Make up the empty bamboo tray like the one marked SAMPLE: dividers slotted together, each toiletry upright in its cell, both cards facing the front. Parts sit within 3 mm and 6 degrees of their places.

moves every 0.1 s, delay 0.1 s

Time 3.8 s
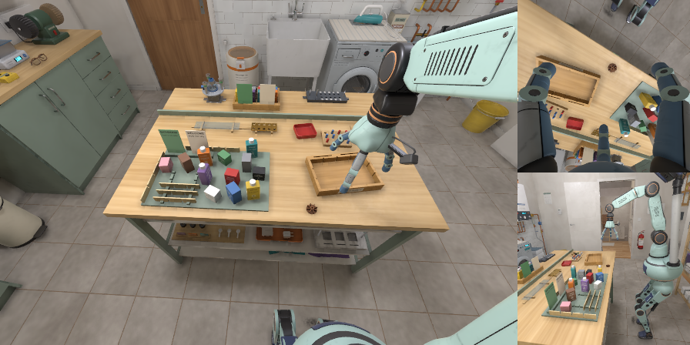C551 R565601340499600500400499505142t500418647i571541647m429541647e558507259

hold
B501501500
B504505500
B508511500
B512516500
B515521500
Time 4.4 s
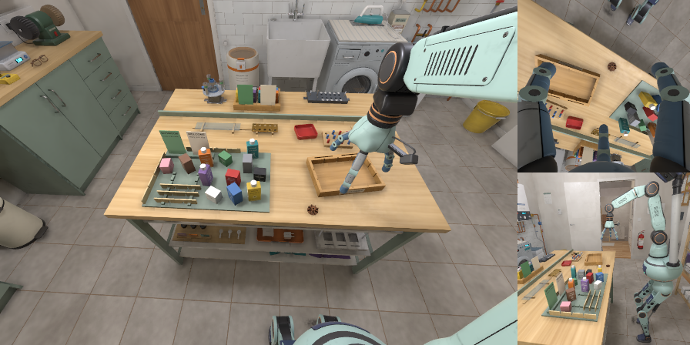C551 R565601341499600500400499505142t500418647i571541647m429541647e557508260

B518525500
B521529499
B523531499
B524533500
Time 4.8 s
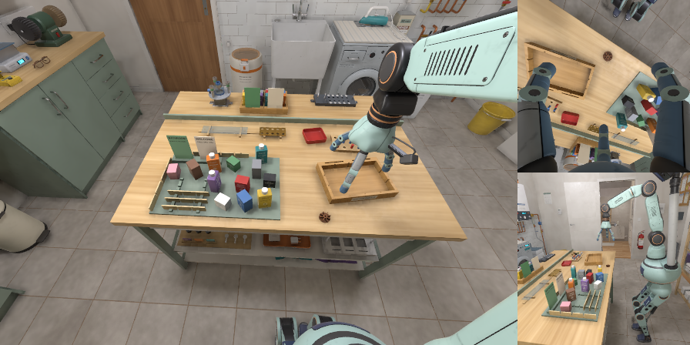C551 R565601340499600500400499505142t500418647i571541647m429541647e557507260

B526536500
B527537500
B526536500
B526535500
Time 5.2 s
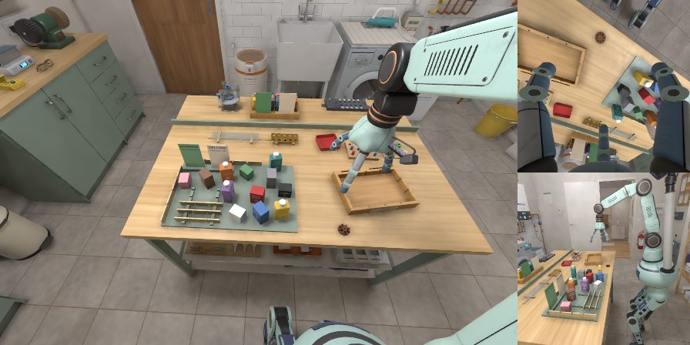C551 R565601340499600500400499505142t500418647i571541647m429541647e558507259

B525534499
B523532499
B520529500
B518525500
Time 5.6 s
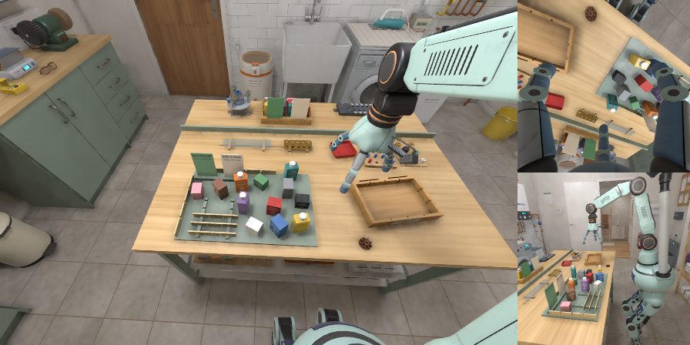C551 R565601340499600500400499505142t500418647i571541647m429541647e558507259

B515521500
B512516500
B508511500
B505506500
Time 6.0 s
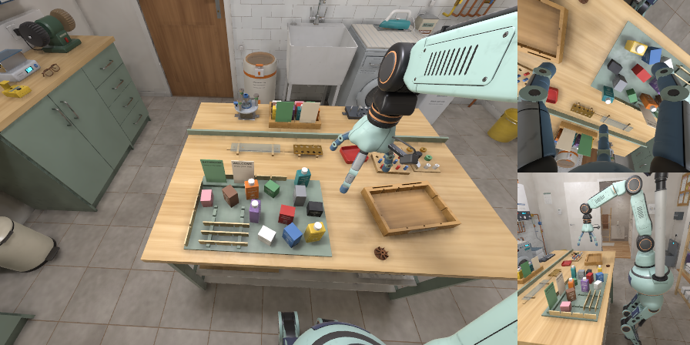C551 R565601340500600500400500505142t500418647i571541647m429541647e558507259

hold
hold
hold
hold
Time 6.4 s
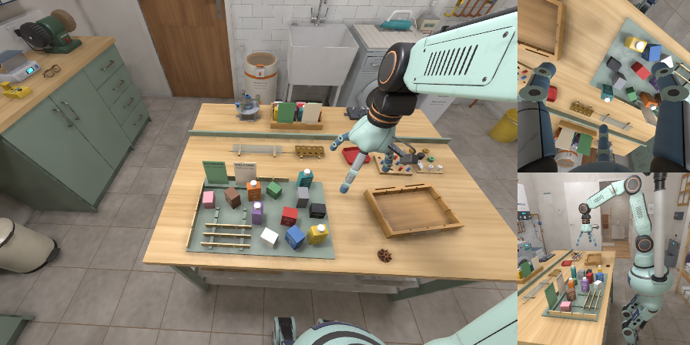C551 R565601340499600500400499505142t500418647i571541647m429541647e557507259

hold
hold
hold
R492503500t500505500i495497500m505497500
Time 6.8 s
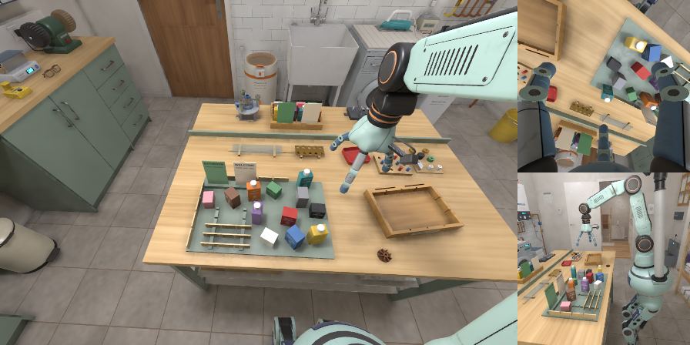C551 R565601340499600500400499505142t500418647i571541647m429541647e558507259

R483506500t500512500i490494500m510494500
R470510500t500511500i490494500m510494500
R460514500t500509499i491495499m509495499
R452517500t500506500i491495500m509495500
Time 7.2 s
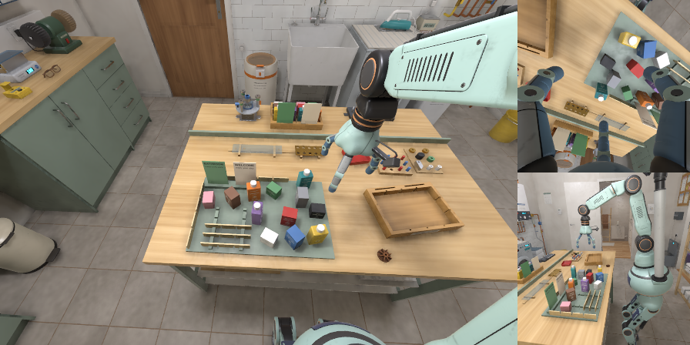C551 R555605340500600500400500505123t500430647i560535647m440535647e556508260

R448518500t500505500i490495500m510495500
R447518499t500506500i490494500m510494500
R448518499t500507500i490494500m510494500
R449518500t500508500i490494500m510494500
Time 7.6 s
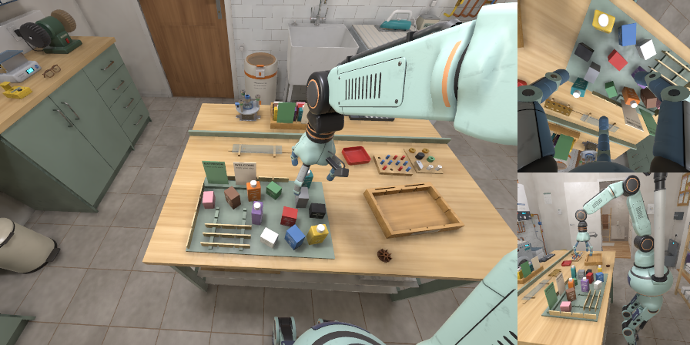C551 R533612340500600500400500505100t500438647i548528647m452528647e552509264

R447518500t500508500i490494500m510494500
R447518500t500508500i490494500m510494500
R447518500501499501500t500509500i490494500m510494500
R448519500t500509500i489494500m511494500
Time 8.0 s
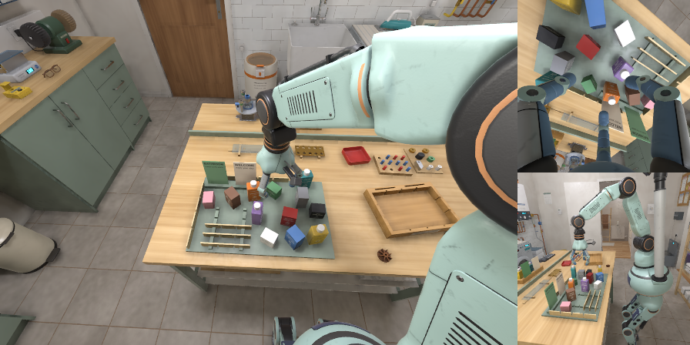C551 R510620340501600500400501505075t500448647i536521647m464521647e545512272

R448518500t500511500i489494500m511494500
R448518500t500512500i489494500m511494500
R448519499t500512500i495497500m505497500
R449520500t500512500i496497500m504497500
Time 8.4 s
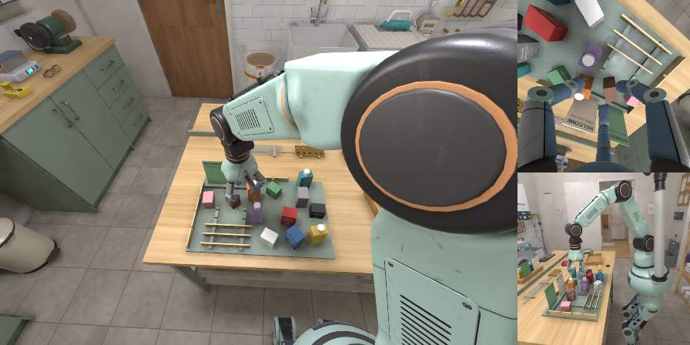C551 R487628339501600500400501504046t500462647i524514647m476514647e533519279

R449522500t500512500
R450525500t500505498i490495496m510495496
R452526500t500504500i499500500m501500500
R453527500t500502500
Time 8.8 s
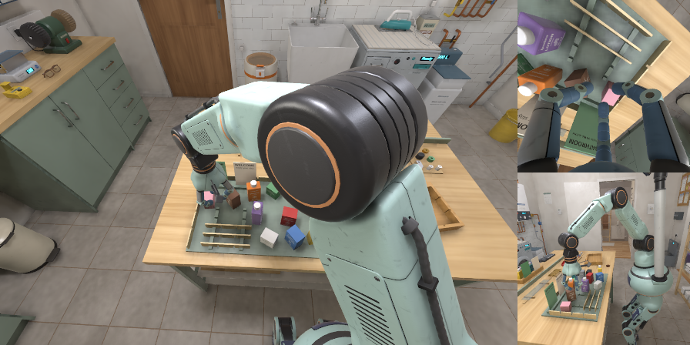C551 R465638339501600500400501504029t500474646i518510645m482510645e519528286

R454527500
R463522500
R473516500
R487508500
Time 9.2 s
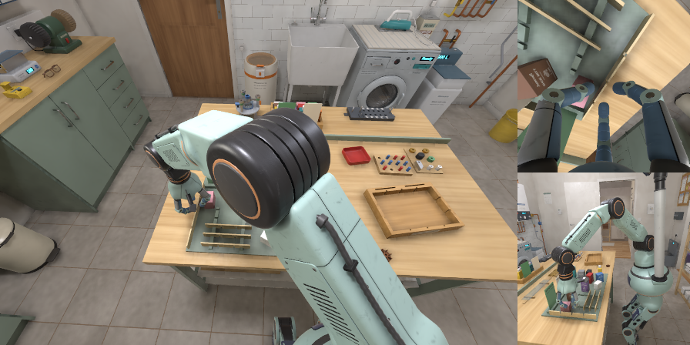C551 R447649338501600500400501504032t500476646i521512647m479512647e506541290

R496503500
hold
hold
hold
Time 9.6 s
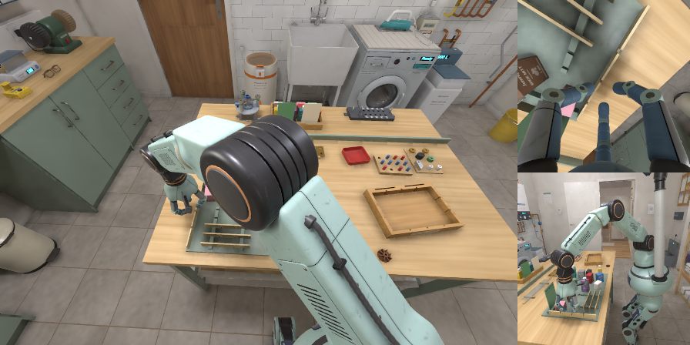C551 R445650338500600500400500504032t500476646i521512647m479512647e503544291

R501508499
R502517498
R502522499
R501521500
